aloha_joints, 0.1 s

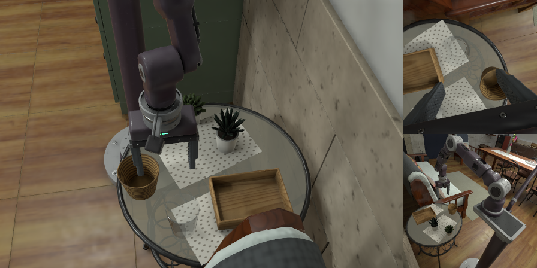R joints -11 64 2 84 -4 32 16, 572 55 793, -1 0 -100, 0 -100 0, 90. Camera 1028 39 1461, -61 11 -78, 16 99 2
[-0.194, 1.122, 0.042, 1.474, -0.073, 0.561, 0.275, 0.82]

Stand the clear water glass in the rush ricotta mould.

[-0.205, 1.284, 0.064, 1.229, -0.104, 0.632, 0.308, 0.82]
